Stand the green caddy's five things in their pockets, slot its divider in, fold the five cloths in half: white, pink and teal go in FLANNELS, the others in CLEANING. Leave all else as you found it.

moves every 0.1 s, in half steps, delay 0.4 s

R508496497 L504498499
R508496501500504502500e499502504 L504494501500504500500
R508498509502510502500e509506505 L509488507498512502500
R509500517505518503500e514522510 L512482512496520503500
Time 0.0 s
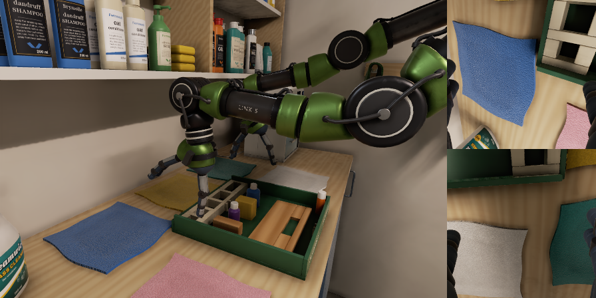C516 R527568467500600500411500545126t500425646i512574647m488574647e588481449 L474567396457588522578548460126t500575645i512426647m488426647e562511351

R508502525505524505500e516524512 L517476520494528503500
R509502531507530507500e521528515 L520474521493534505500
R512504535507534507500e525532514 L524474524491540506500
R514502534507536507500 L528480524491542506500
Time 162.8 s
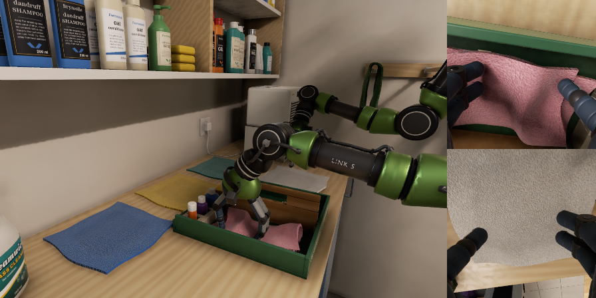C516 R570575485500600499557501582071t500455645i512544647m488543646e645529442 L512588389502600499409502542086t500553645i512450646m488449646e600532334

L495498505t500483499i500515500m500515500
L495500505t500486499i500513500m500513500
L494500503t500491499i500510499m500511499
L494500503t500494500i500508500m500508500
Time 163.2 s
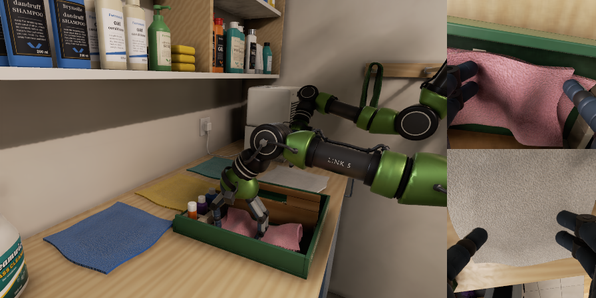C516 R570575485499600499557501582071t500455645i512544647m488543646e645529442 L511588389502600499409502542074t500545646i512454646m488454646e599532335

L492498503t500497500m500507500
L492498503i500505500
L493498505
L494500503
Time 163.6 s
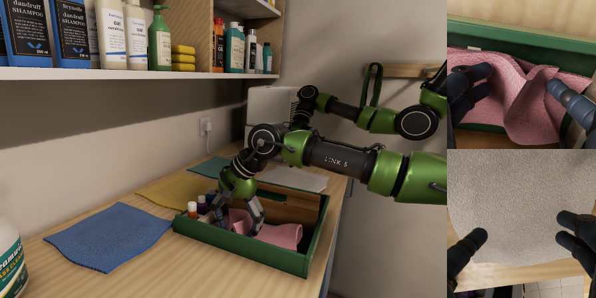C516 R570575485500600499557501582071t500455645i512544647m488543646e645529442 L510588390502600499409502542053t500534645i512464646m488463646e598532336

L496500503
Lt500505501i500495500m500498500
Lt500513501i500485500m500488500
Lt500515501i500481500m500484500
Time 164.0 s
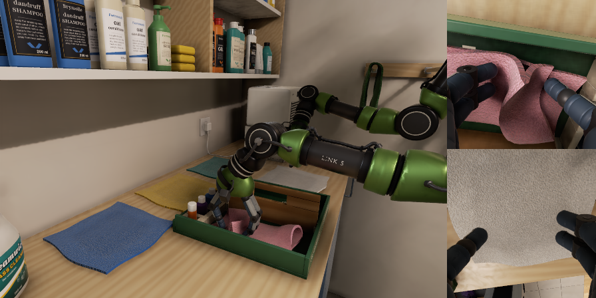C516 R570575485500600499557501582071t500455645i512544647m488543646e645529442 L509588391502600499409502542049t500533645i512468646m488466646e596531337

Lt500511500i500481500m500484500
Li500486499m500487499
hold
Li500496499
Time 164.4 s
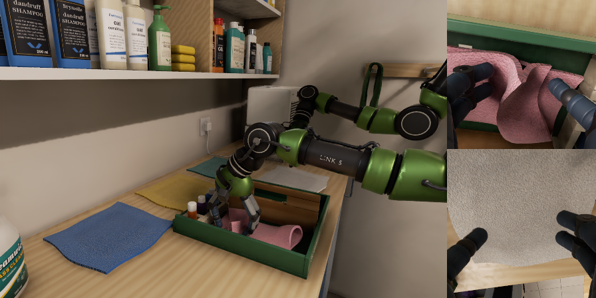C516 R570575485500600499557501582071t500455645i512544647m488543646e645529442 L508588391502600499409502542068t500543646i512457647m488458647e596531337

Li500499500m500498500
Li500502500m500501500
Li500504501m500502500
Li500505501m500503500
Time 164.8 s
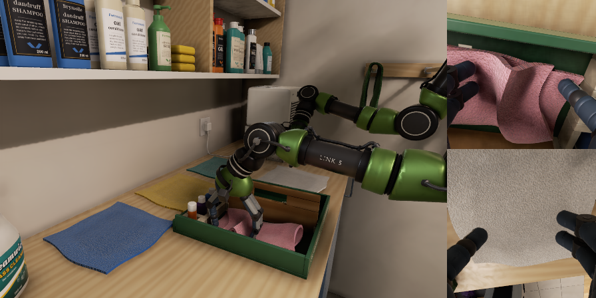C516 R570575485500600499557501582071t500455645i512544647m488543646e645529442 L508588391502600499409502542085t500548645i512445646m488446646e596531337

L500496498i500506501m500504501
L500494498501502504500i500506501m500505501
Li500506500m500505501
L499496494i500505500
L499498492502500502500i500504500m500502500
L498498488i500502500
Li500499500
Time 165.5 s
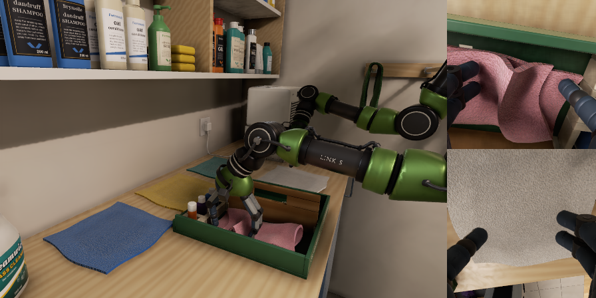C516 R570575485500600499557501582071t500455645i512544647m488543646e645529442 L508587391500600499410500543079t500548645i512452647m488451647e597531337

L501498494i500499500
hold
hold
hold
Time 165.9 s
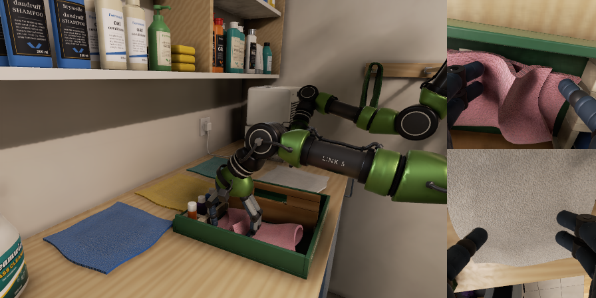C516 R570575485500600499557501582071t500455645i512544647m488543646e645529442 L508587390500600500409500543077t500548645i512454647m488453647e597532336

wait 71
Lt500497500i500502500m500502500
Lt500489500i500511500m500511500
Lt500488500i500512500m500512500
Lt500488500i500512500m500512500
Lt500488500i500512500m500512500
Lt500488500i500512500m500512500
Lt500495500i500505500m500512500
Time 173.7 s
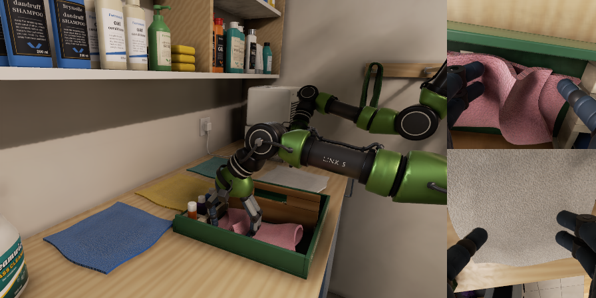C516 R570575485500600499557501582071t500455645i512544647m488543646e645529442 L508587390500600500410500543067t500542646i512459647m488458647e597532336

Lt500495500i500505500m500506500
Lt500497500i500503500m500506500
Lt500494499i500504499m500503499
Lt500490497i500508498m500508498
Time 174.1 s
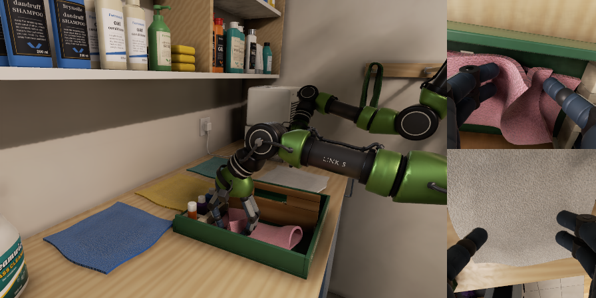C516 R570575485500600499557501582071t500455645i512544647m488543646e645529442 L508587390500600500410500543039t500528646i512473647m488470647e597532336

Lt500489496i500509497m500509497
Lt500493498i500506499m500506498
Lt500499500i500502500m500502500
Lt500502502
